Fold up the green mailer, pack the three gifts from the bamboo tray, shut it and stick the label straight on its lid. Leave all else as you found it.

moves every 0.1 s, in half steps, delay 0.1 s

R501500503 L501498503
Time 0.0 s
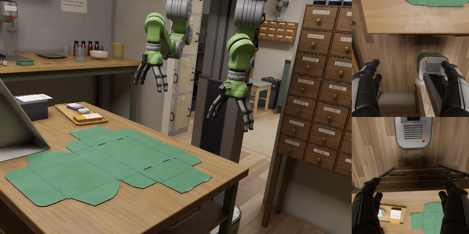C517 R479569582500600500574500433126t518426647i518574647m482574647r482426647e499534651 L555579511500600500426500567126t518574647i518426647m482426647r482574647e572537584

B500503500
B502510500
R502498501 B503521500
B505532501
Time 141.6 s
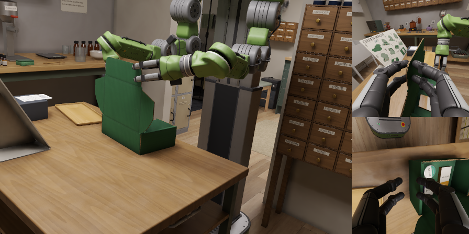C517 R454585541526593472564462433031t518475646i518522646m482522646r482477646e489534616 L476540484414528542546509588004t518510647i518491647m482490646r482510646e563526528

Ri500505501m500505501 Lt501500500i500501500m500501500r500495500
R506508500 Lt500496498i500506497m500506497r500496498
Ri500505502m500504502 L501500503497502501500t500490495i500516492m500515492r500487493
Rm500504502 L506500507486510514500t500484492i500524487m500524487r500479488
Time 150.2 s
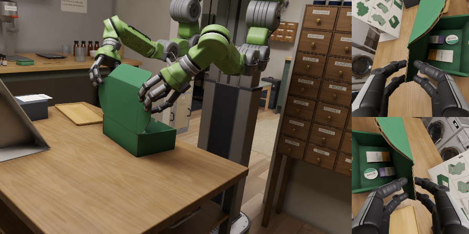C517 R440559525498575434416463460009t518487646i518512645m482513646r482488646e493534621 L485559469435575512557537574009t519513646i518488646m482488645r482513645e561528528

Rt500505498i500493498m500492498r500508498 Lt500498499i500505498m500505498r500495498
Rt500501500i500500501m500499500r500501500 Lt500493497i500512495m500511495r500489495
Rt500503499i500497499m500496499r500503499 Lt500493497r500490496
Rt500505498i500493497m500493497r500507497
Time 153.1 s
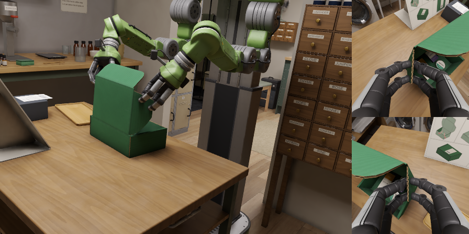C517 R439560520494577436405516527000t518492645i518505643m482506643r482494645e491532617 L483560475439579501488490599000t518509645i518496644m482494644r482507644e562528538

R488514482463526491500t500518490i500482490m500479490r500523487 L476506516513464520500
R489516485461524495500 L476506516511466526500t500483491i500517490m500521489r500478487
R486520488460520499500 L478510517508466529500
R483526489457514504500m500481491r500525485 L476512516507468531500i500517491r500476486
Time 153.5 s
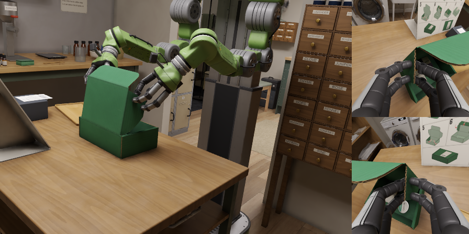C517 R436562516486561422413531539000t518491646i518505643m482506643r482492645e494538621 L477561477430571491465477591000t518510646i518496643m482494644r482508645e565533545

R484532496457506515500 L475516518502470533500
R489538506460498525500 L474518517498472536500i500516492r500476485
R501544513460496529500t500520488i500483491m500482493r500527484 L478524517492478536500
R510550517462498530500 L482526519484484535500i500514493m500522487r500475484
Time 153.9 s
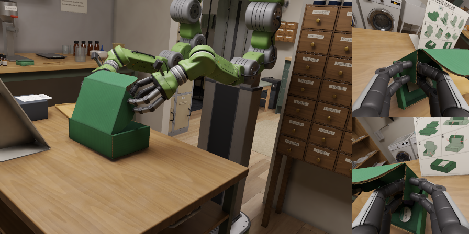C517 R432566514478537410412533535000t518490646i518505643m482505642r482491646e499548627 L472563480420554475452467581000t518511646i518497643m482493645r482508646e570541555

R515552517465498529500 L490532520476492533500
R514548514469498529500 L498538521472498532500t501480489m500523486
R507536509483496526500 L506544522471502529500
R500520506499492523500 L510546519470504527500
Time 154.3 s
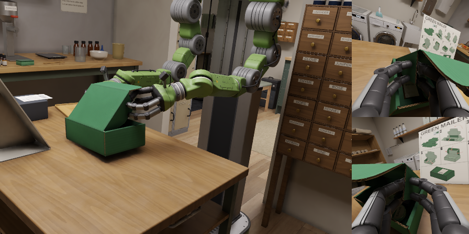C517 R434574518473510404407522529000t518491646i518506643m482506643r482491646e504560633 L471568483413528460453470583000t518511646i518495642m482492645r482508646e576552565

R496510505510490523500 L510540513472504517500
R497504507511492522500 L510528506472506506500m500522488r500474483
R500500506507494514500 L510512502473510493500
L511502500474510485500i499518492m500521489
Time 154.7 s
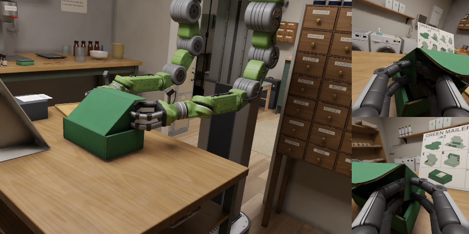C517 R433577519475509404404505526000t518491646i518506643m482507644r482492646e504563633 L473576485410509457456483588000t519509645i518494643m482494643r482508646e580563569

Rt501520488i500483492m500481490r500527483 L509498499483506489500
hold
L499500502
hold
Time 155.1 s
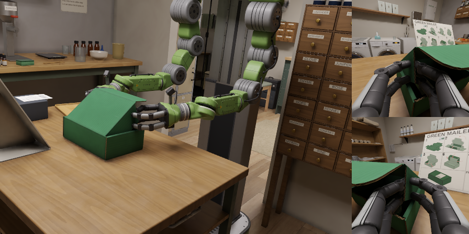C517 R433577519475510404403503525000t518492646i518506643m482506645r482492646e504563633 L474577484410511459458497591000t519508645i518494644m482494643r482508645e580563569

Lt500487493i500514494m500515493r500480488
Lt500496498i500505498m500505498r500493497
Lt500501500i500499500m500499500r500501500
Lt500501500r500501500
Ri500483493r500527482 Lt500502500i500498500m500498500r500501500
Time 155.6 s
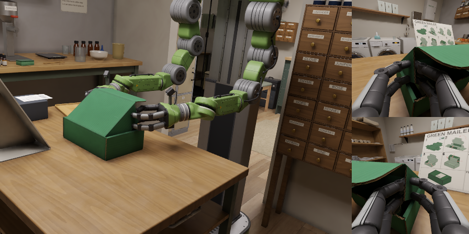C517 R433577519475510404403503525000t518492646i518506643m482506644r482492646e504563633 L474577484409511459459497591000t519510645i518493644m482493643r482509646e580563569

Lt500502500i500498500m500498500r500502500
Lt500506500i500493501m500493501r500507500
Lt500509500i500487501m500486502r500510500
Lt500508501i500488502m500487503r500509501
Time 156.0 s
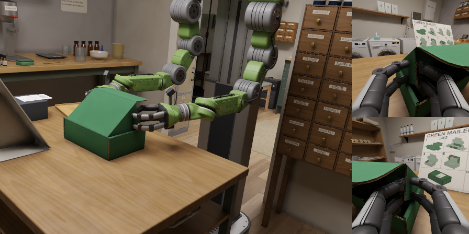C517 R433577519475510404403503525000t519492645i518506644m482506644r482492645e504562633 L474577485409510460459497591007t519513646i518490645m482490644r482512646e580563569

Lt500505501m500493502r500506501
L503498503500502500500t500503501i500497501
L513496512500506500500
L527494519500510500500r500501500
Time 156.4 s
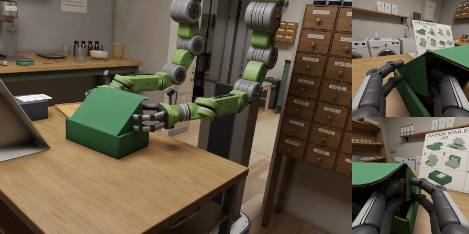C517 R433577519476510403403503524000t519492645i518506644m482506644r482493645e504562633 L474577485409510460460497591027t519521647i518479646m482478646r482521646e580563569

L545492533500522500500m500499500
L558490538500530500500t500503500i500497500m500497500r500503500
L570484509499528502500r500503500
Rt500520488i500485493m500482491 L573480473497522501500
